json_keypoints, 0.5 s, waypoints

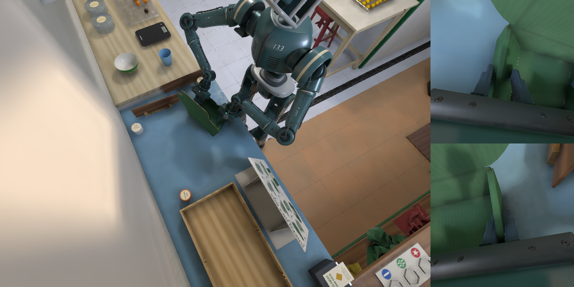R 447 -178 30, 63 6 -77, 11 -99 1, 9. L 412 35 55, 49 -8 -87, 11 -98 15, 32. Base. Camera 777 457 1129, -23 -30 -93, -79 62 0
{"right": {"points": [371.1, -185.7, 122.5, 445.0, -163.9, 29.4, 448.3, -192.6, 29.8]}, "left": {"points": [354.0, 44.7, 159.5, 415.2, 9.4, 59.0, 409.4, 60.8, 51.0]}, "base": [0.0, 0.0, 0.000]}

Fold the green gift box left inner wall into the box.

{"right": {"points": [369.7, -184.5, 118.4, 444.3, -167.2, 25.4, 446.7, -187.0, 25.8]}, "left": {"points": [339.7, 30.3, 125.1, 419.7, 14.0, 33.7, 414.0, 62.8, 33.2]}, "base": [0.1, 0.0, 0.000]}
